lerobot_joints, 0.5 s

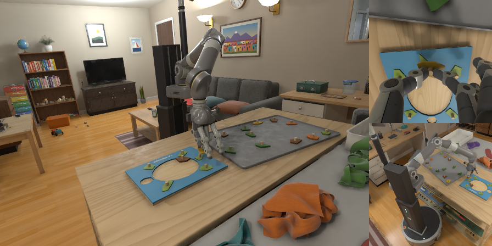R joints 19 61 -47 76 25 74 -70, 520 -476 85, -1 1 -100, 92 -38 -1, 6, tips 0 -16 175, 30 95 176, 0 14 178, -30 101 174. Torso joints 791. Base. Camera 1021 -1159 476, -62 72 -32, 77 63 -8
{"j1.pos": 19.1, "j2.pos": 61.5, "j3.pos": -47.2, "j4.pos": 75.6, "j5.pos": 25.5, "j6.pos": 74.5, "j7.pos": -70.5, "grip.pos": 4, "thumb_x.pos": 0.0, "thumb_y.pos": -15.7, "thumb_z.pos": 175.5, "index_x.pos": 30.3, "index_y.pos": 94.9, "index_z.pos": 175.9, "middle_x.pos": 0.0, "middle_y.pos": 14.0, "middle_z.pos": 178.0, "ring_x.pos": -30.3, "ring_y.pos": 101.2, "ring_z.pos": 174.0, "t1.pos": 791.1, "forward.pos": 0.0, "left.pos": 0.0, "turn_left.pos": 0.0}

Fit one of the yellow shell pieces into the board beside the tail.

{"j1.pos": 25.9, "j2.pos": 63.9, "j3.pos": -44.8, "j4.pos": 70.4, "j5.pos": 24.3, "j6.pos": 74.5, "j7.pos": -78.8, "grip.pos": 0, "thumb_x.pos": 0.0, "thumb_y.pos": -7.3, "thumb_z.pos": 172.4, "index_x.pos": 30.3, "index_y.pos": 94.9, "index_z.pos": 175.8, "middle_x.pos": 0.0, "middle_y.pos": -1.4, "middle_z.pos": 171.7, "ring_x.pos": -30.3, "ring_y.pos": 100.9, "ring_z.pos": 174.2, "t1.pos": 791.9, "forward.pos": 0.0, "left.pos": 0.0, "turn_left.pos": 0.0}
